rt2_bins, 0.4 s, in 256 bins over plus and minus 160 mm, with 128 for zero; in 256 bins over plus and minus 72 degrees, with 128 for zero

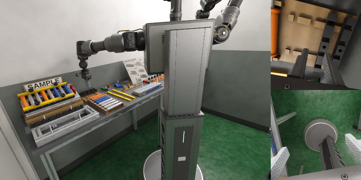R 316 -283 422, 0 0 -100, -62 -78 0, 110. L 453 688 108, 0 -1 -100, 76 65 -1, 30. Base. Camera -780 267 525, 93 -2 -38, -5 -100 -7

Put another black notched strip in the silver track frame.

0 128 128 128 128 128 128 0 134 129 108 128 128 128 186 128 128 128
